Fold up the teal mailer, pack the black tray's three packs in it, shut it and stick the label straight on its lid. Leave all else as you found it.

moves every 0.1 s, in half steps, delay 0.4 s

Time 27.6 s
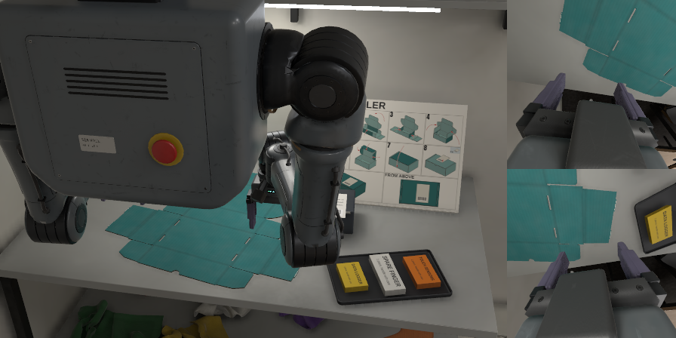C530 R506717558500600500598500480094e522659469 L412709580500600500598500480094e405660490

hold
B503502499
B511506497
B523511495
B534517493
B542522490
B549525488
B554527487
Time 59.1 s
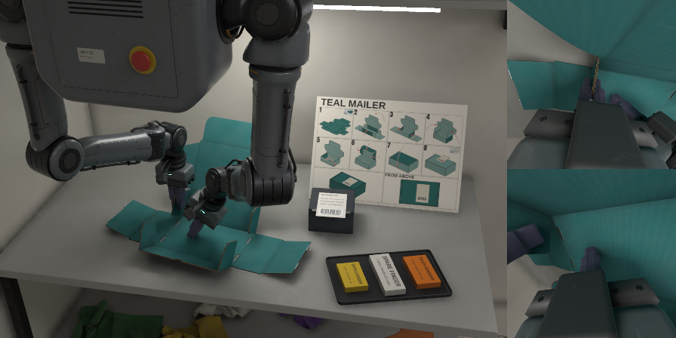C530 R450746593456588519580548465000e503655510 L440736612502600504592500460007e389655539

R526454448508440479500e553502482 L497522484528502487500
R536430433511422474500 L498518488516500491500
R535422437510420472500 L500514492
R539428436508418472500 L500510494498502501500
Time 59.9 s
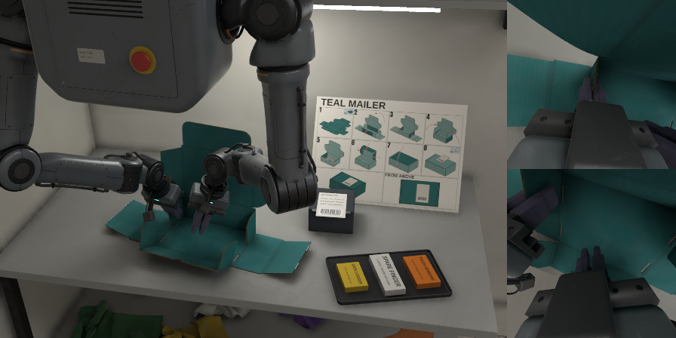C530 R457733580467594505594532514010e515655505 L439740608519588543592499460007e373651525

R573490432509422474500e551486455 L501510496496500501500
R550494451505446482500e538488465
R521498479
R501500498499496498500
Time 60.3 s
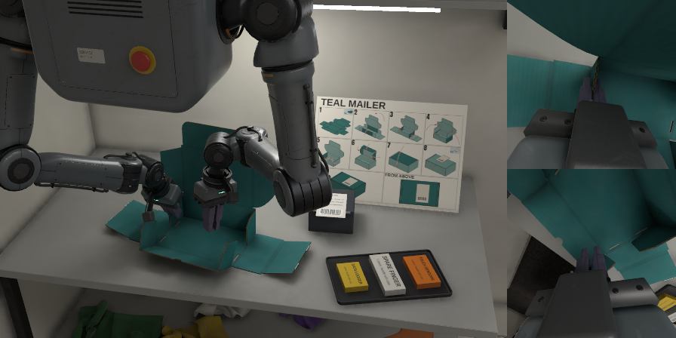C530 R469723566486599498572511569010e521654502 L438740608520588543591499459007e373651525

hold
hold
hold
hold
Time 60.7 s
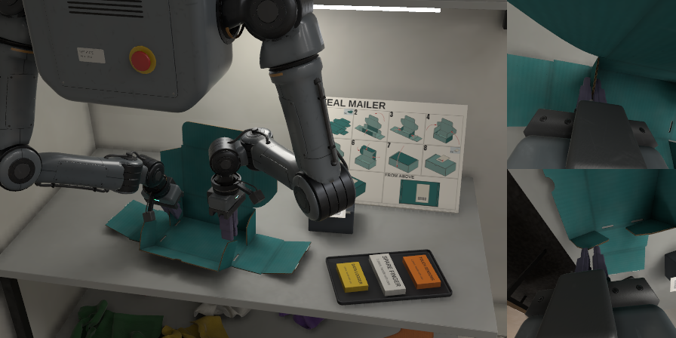C530 R479721556500600500541500591010e529652495 L438740608519588543592499460007e373651525

R501500498
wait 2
L500514492506500498500
R499504498 L500516492513500494500
R497516497 L500514492509502495500
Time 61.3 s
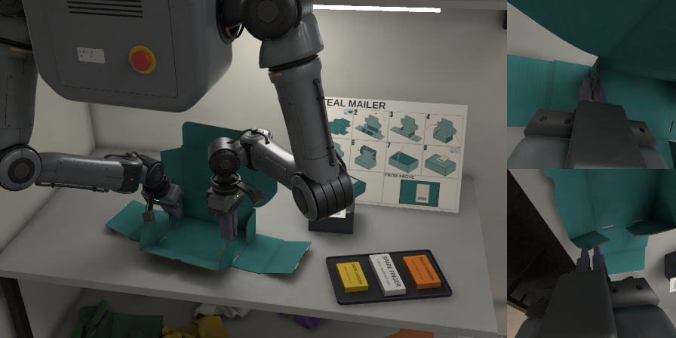C530 R479721556500600499541500591010e529652495 L438740608519588543591499460007e373651525

R500526500500498500500
R509516514
R515502529
R516504539
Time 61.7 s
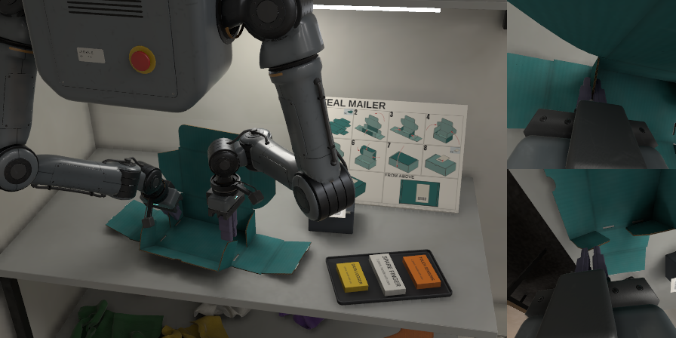C530 R479722555500600499541501591010e529652495 L438740608522584550592500460007e372650524

R519508542
R519514540
R518518538
R517522535
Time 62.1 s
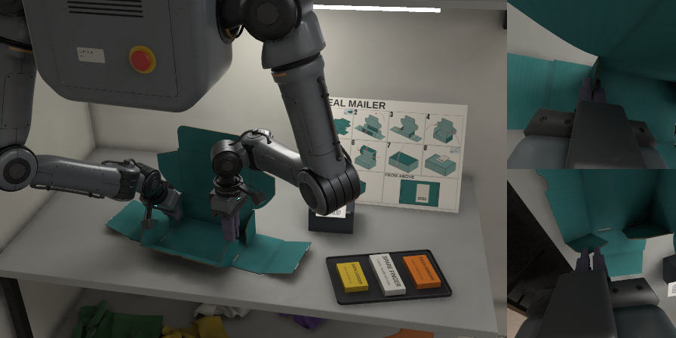C530 R480724560500600499540501592010e532651500 L438740608523584550591499460007e372650524

R518524532
R518528530
R515530527
R503524516
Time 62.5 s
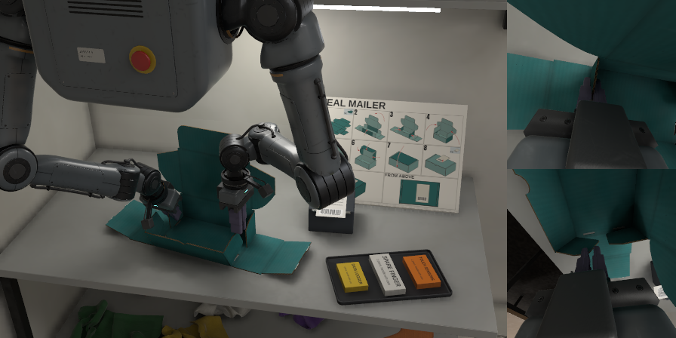C530 R484726569500600499540501592010e531652506 L438740608523584550591499459007e372650523

R493516504 L498510494496500501520
hold
hold
hold
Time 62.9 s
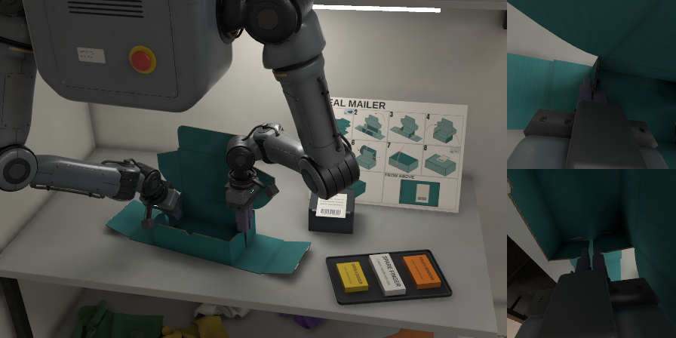C530 R487731577500600499540501592009e534651513 L438740608523584550591500459007e372650523

hold
hold
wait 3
L499504498
L499498498496500501500
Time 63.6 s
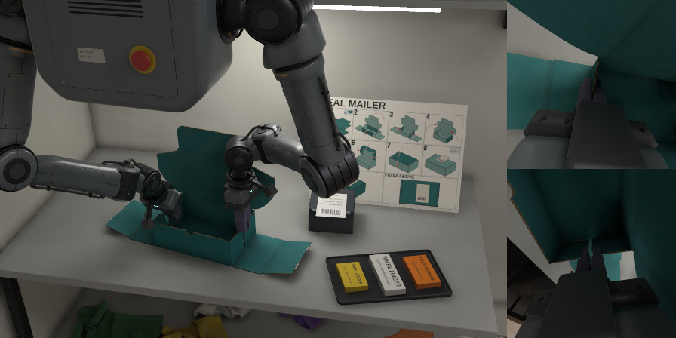C530 R486731577500600500540500592008e533651514 L438740607523584550592499460007e372650523

L499468496485500507500
L494436495474500512473
L491426497469500514500
L482434495465500515500
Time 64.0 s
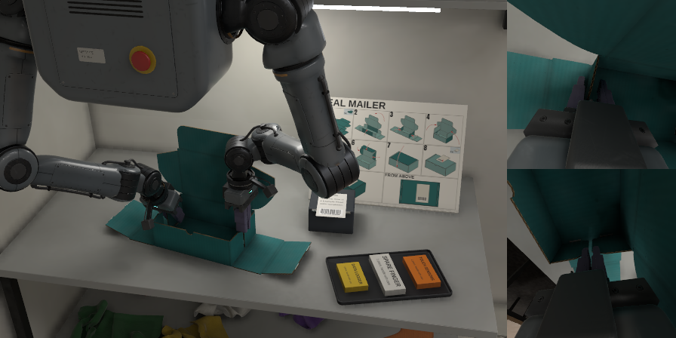C530 R486731577500600500540500592008e533651514 L438741607522585549591499459027e372650524

L462458499465498515500
L440482504467498516500
L421502508467500516500
L410512513471500513500
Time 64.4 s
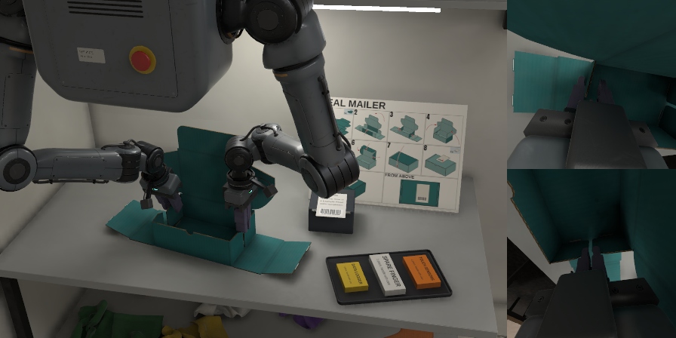C530 R486731577500600500540500592008e533651515 L437730606516593534591499459027e371650524

L405518523480500508500
L402520534
L401524539
L407528539
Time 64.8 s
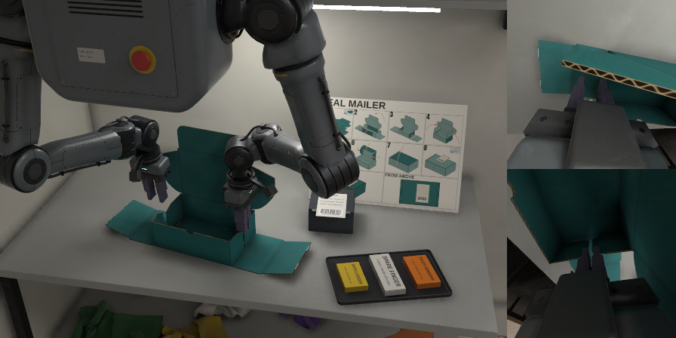C530 R486731577500600500540500592008e533651515 L425725606504599510592500460027e379652524

L428548532
L451564523
L474546510
hold
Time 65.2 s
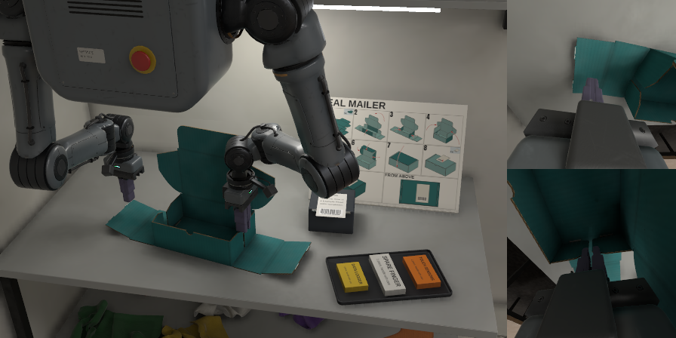C530 R486731577500600500540500592008e533651515 L404730613501600500592499460000e387653526

hold
hold
L502516499
L508532498
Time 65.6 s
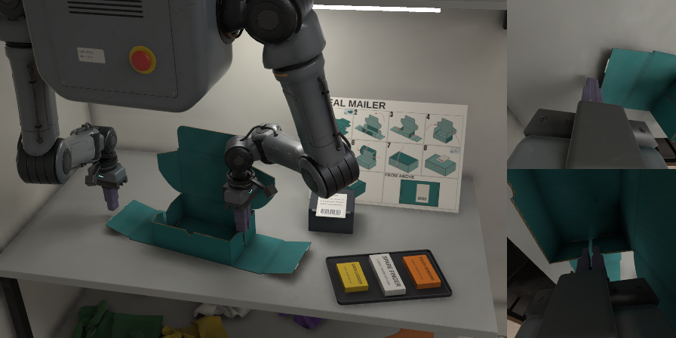C530 R486731577500600500540500592008e533651514 L393741618501600500592499460000e387654533

L513530494
L519514492
L519484492
L517456493
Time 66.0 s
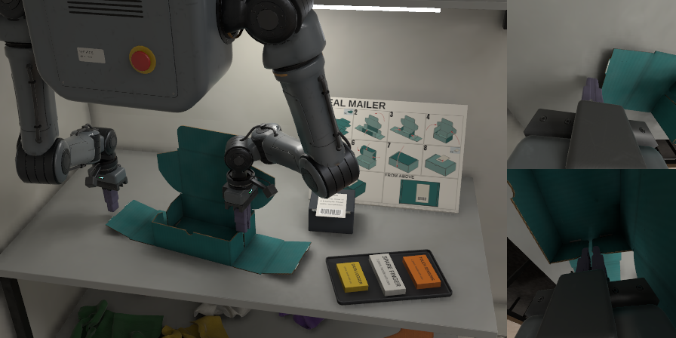C530 R486731577500600500540500592008e533651515 L393742618501600501592499460000e386654534

L522446489
L526446488
L529448487
L535452485
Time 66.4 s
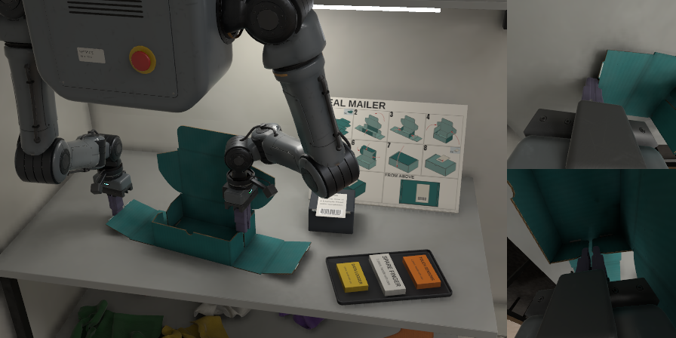C530 R486731577500600500540500592008e533651515 L396744616501600501592500460000e386654533

L539456484
L540460481
L542462481
L544464480
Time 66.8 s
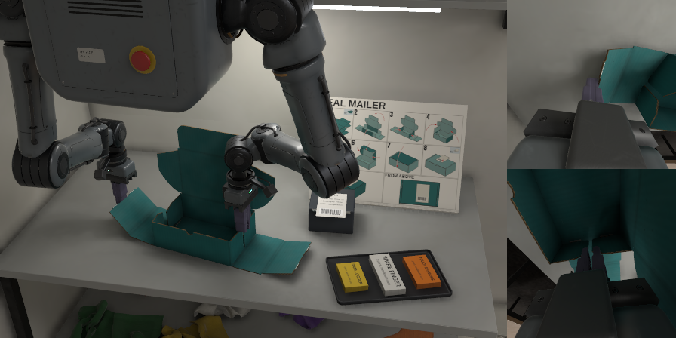C530 R486731577500600500540500592008e533651515 L401732614501600501592500460000e387653528

L546468480
L544472480498500501540
L531478486498500501540
L519486492499500498540
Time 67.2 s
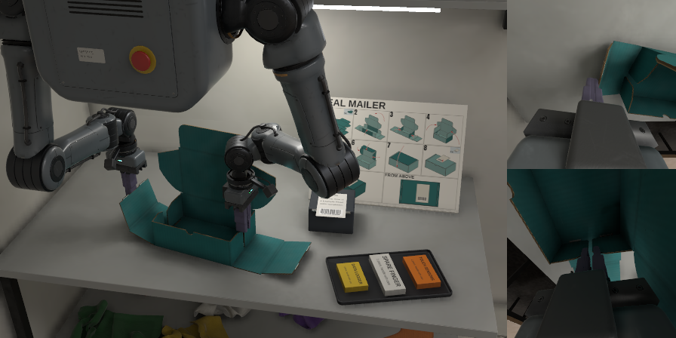C530 R487731577500600500540500592009e533651514 L410723610501600501592500460000e386652524

L511490496501500498540
L510490497500500500540
L511490496500500500540
L515492493500500500540
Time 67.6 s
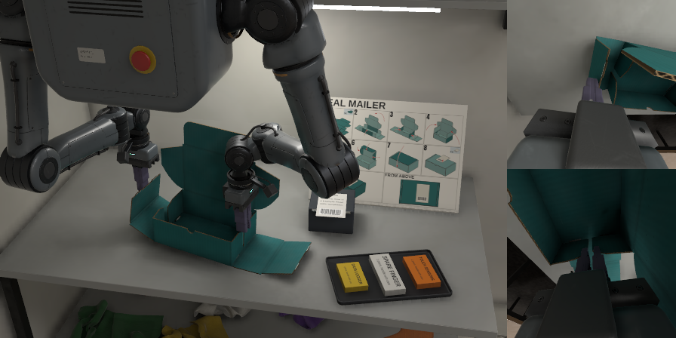C530 R487731577500600500540500592010e533651514 L419717606500600500592500460000e383652524

L518498490500500500531
L522502491
L533510486
L543518483
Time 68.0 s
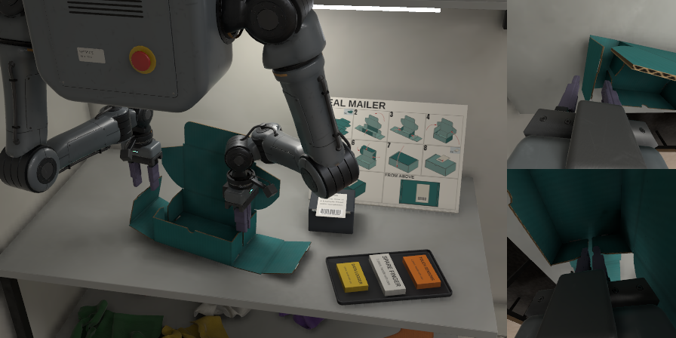C530 R486731577500600500540500592008e533651514 L422715605500600500592500460051e382652524

L542524481
L536530483
L528540487
L517548493
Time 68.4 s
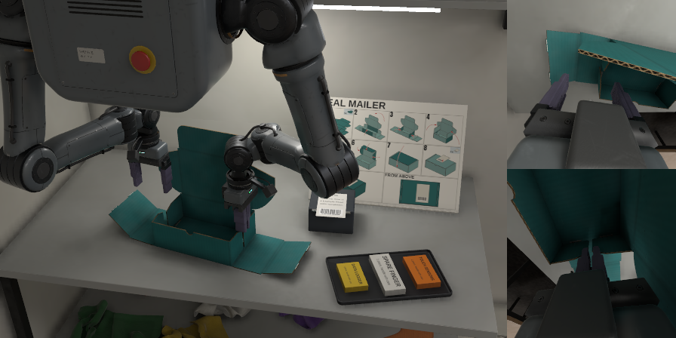C530 R486731577500600500540500592008e533651515 L427715603500600501592500460082e380652525

L507552496
L500552500499500498482
L498552501
L500548500502500499460
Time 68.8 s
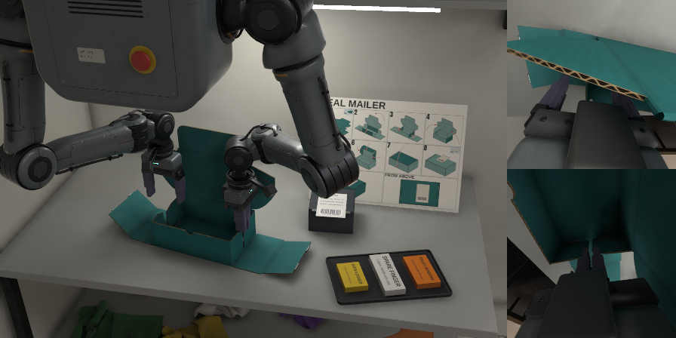C530 R486731577500600500540500592008e533651515 L435722599500600500592500460082e379653529

L501536504511500495460
L500526508520500492460
L500522508524500490500
L502522508526500488500
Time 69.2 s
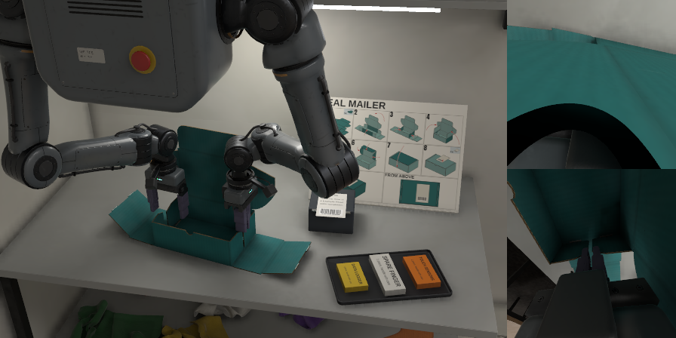C530 R486731577500600500540500592008e533651515 L436734599501600500592499460082e382653531

L502522508526500488500
L502520508524500489462
L500510506515500493500
hold
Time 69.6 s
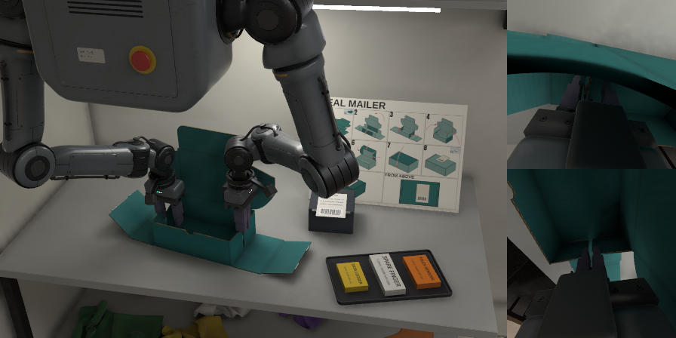C530 R486731577500600500540500592008e533651515 L436741601506599513592500460038e377653531

L499500502
L498500501
hold
L498500501
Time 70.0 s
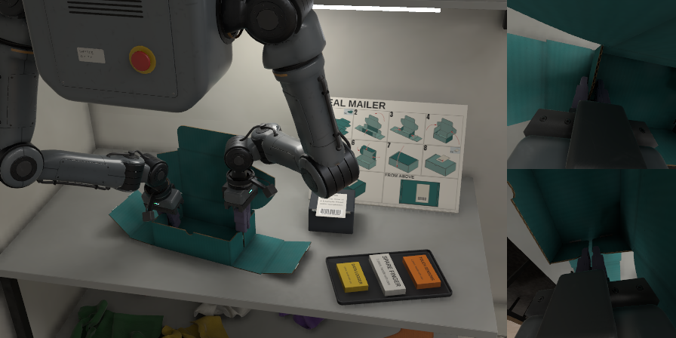C530 R486731577500600500540500592008e533651515 L437744602513595528592499460009e372652530

hold
hold
hold
L500500500500500500522
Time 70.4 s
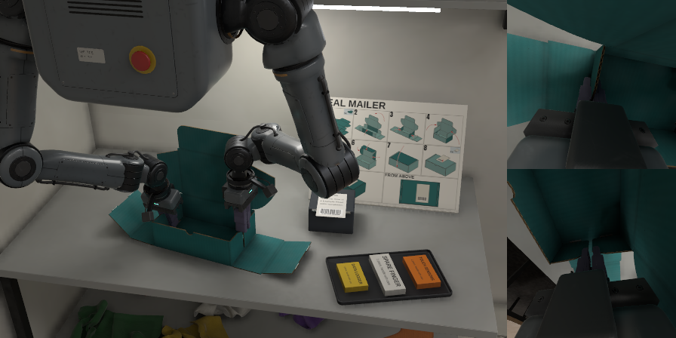C530 R486731577500600500540500592008e533651515 L436744603513595528592500460007e372651530

hold
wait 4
L500480500
L500444500
L498420501
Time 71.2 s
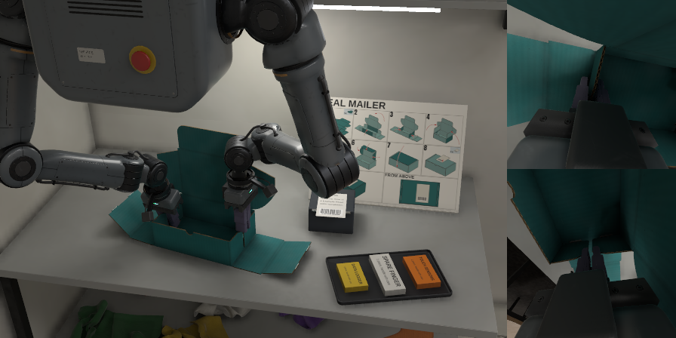C530 R486731577500600500540500592008e533651515 L436744603513595528592500460024e372651530

L498412501
L484426503501502496500
L458450507499502490500
L431474513498504488472
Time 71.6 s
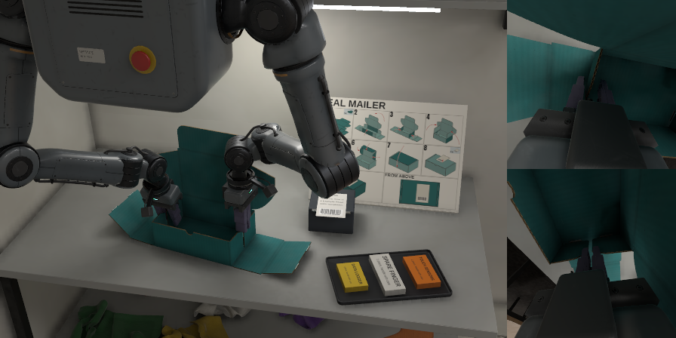C530 R486731577500600500540500592008e533651515 L436739603513595528592500460029e370651528

L420492518500506485500
L419506523497506484500e525500478
L421512528493506485500
L422512532493506485500
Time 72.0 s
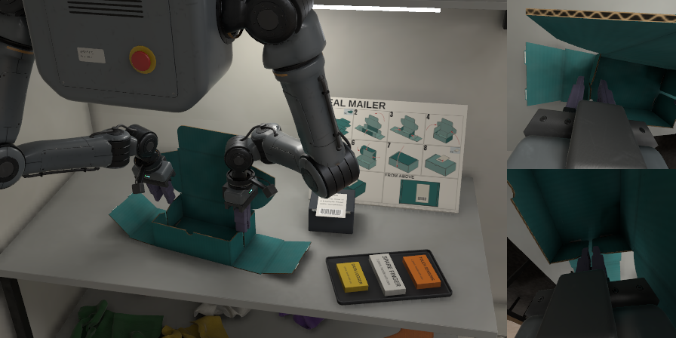C530 R486731577500600500540500592008e533651515 L432723603516595528591496459029e366648521

L426512531493506485500
L430522530491506484500
L438538529490508482500
L458558519490510480500
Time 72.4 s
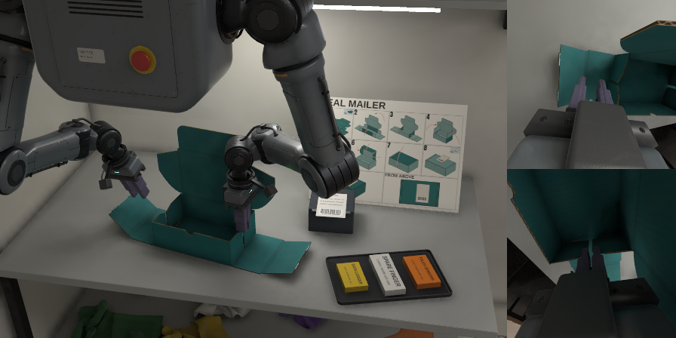C530 R486731577500600500540500592008e533651515 L414723609528593526589486456016e370647516

L481574508489510476500
L508568498485508477500
L528544487477508480500
L538524482480510481500
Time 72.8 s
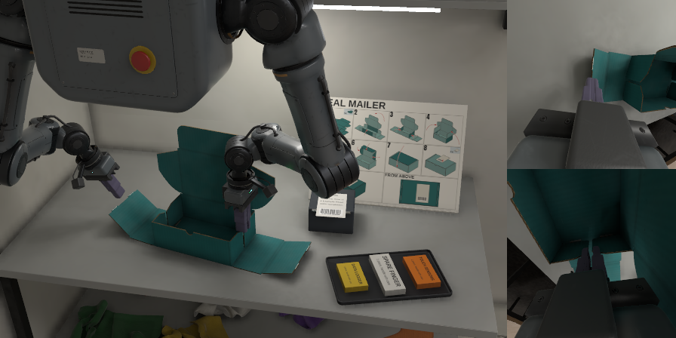C530 R486731577500600500540500592008e533651514 L399728615540590519584472453000e365650529

L538512482489510478500
L538506480497508478500
L535502485502506479500
L531494484502504485500
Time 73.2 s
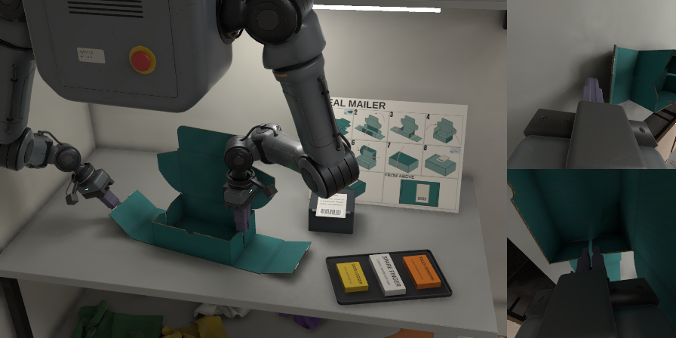C530 R486731577500600500540500592008e533651515 L400742615556582505574452452000e364650547

L521480487
L515470487500500500540e494502466
L515466489500500500540e486498467
L520468490500500500540e483496472
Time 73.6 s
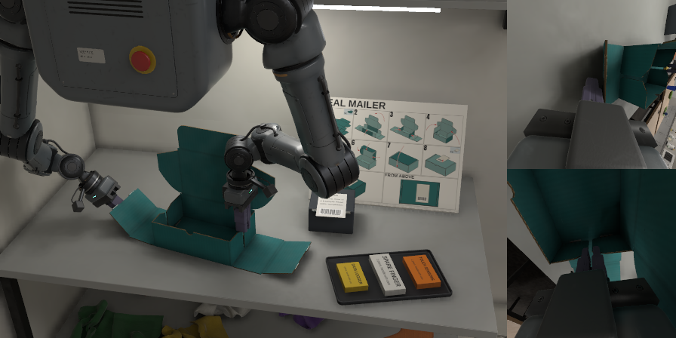C530 R486731577500600500540500592008e533651515 L408743612569572498562439450000e366650555

L524472489500500500540e483496478
L522478489499500498540e485496484
L520484490499500498540e488496489
L516488491499500498532e491496492
